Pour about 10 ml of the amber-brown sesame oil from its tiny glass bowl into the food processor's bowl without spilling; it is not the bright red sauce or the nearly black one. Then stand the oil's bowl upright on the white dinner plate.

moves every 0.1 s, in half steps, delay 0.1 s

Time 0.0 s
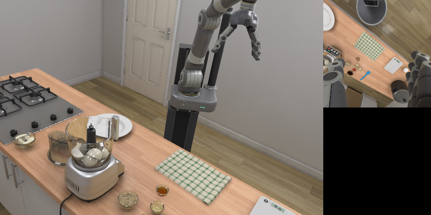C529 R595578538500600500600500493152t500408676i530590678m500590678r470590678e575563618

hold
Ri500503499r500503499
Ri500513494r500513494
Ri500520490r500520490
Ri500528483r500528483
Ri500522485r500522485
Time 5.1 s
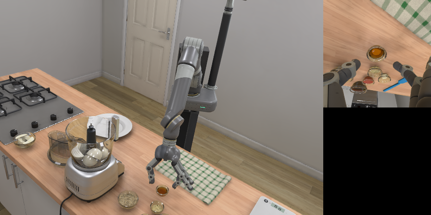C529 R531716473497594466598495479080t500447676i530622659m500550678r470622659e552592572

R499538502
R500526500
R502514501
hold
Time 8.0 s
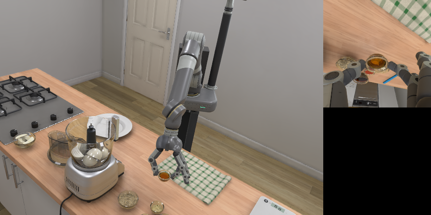C529 R531700473497594465597495477053t500460676i530600675m500536678r470600675e555585579

R496396500503512499500
R487396501500514500500
R477398504500514500500
R468402505500514500500
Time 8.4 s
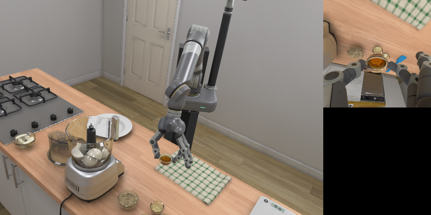C529 R529677474493594466594495468053t500460676i530600675m500536678r470600675e559578586

R457406505500512500500
R445414508497512503500
R433422512492514503500
R422434512490514504500
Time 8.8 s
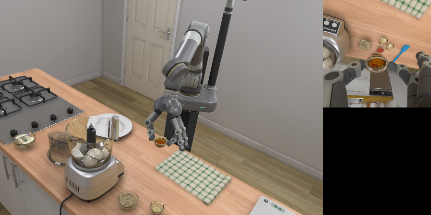C529 R519656475489593465591495459053t500460676i530600675m500536678r470600675e559575591

R413448513489512506500
R404464514491512507500
R399474516491514507500
R399488516491512507500
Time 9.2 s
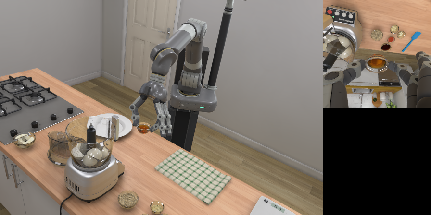C529 R500644478482590460586495450053t500460676i530600675m500536678r470600675e555574594

R400496514489510506500
R400502514491510507500
R403506515493506506500
R418508512496502505500
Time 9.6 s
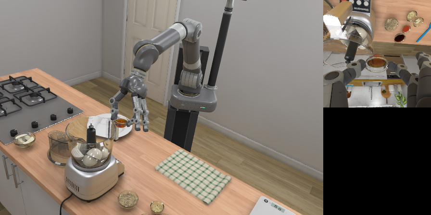C529 R478642481474586456582495443053t500460676i530600675m500536678r470600675e549575594

R432506509497502503500
R452504507
R468502505
R486502503500500500500
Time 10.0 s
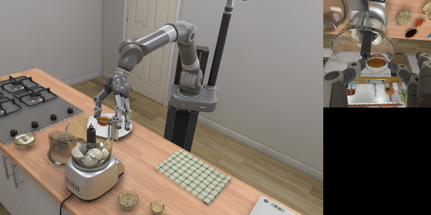C529 R462644483472584454581496442053t500460676i530600675m500536678r470600675e542579593

R496498500
hold
hold
hold
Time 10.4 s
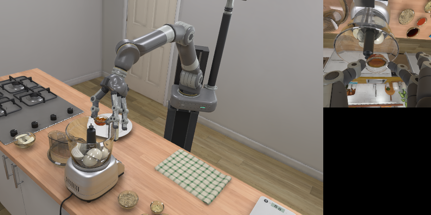C529 R460644484472584454581495442053t500460676i530600675m500536678r470600675e540579592

hold
hold
R502500501497500503500
R502500501493500506500
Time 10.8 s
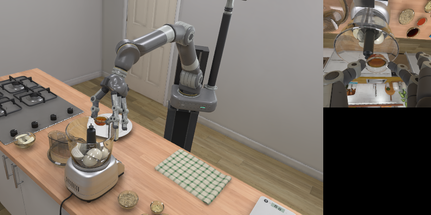C529 R460644484472584454581496442053t500460676i530600675m500536678r470600675e541579593

R503498503491500507500e519484516
R503500503486500509500
R501500503485500511500
R500502504485500511500
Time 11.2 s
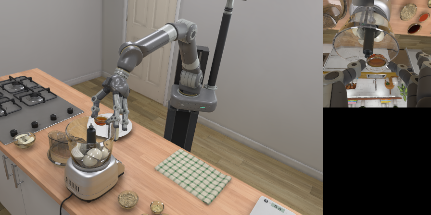C529 R460644484467579448582496442053t500460676i530600675m500536678r470600675e544576596

R503502503487500510500
R503502503491500507500
R502500501491500505500
R499500502493500506500
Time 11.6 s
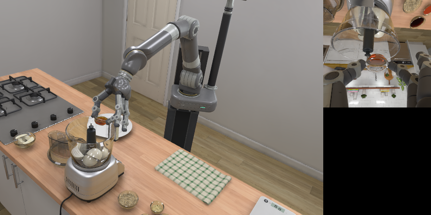C529 R461644484462571441582496443053t500460676i530600675m500536678r470600675e546573601

R499500502493500506500
R502500501493500506500
R501500503493500506500
R502498501491500505500
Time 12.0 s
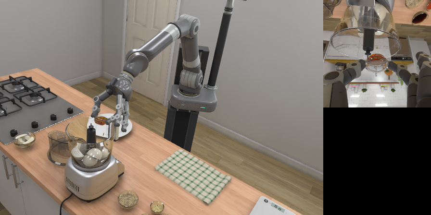C529 R460644484459566437582497443053t500460676i530600675m500536678r470600675e547572603

R501498503491500505500
R501498503493500506500
R503498503494500504500
R502500501494500504500
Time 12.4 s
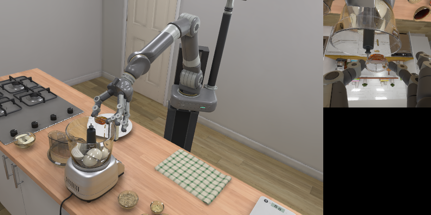C529 R461644485456561434582497443053t500460676i530600675m500536678r470600675e547570605

R502500501493500506500
R501498503493500506500
hold
hold
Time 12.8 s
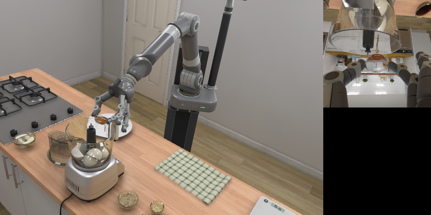C529 R461644485454556431582497443053t500460676i530600675m500536678r470600675e547570607

hold
hold
R500500500
hold
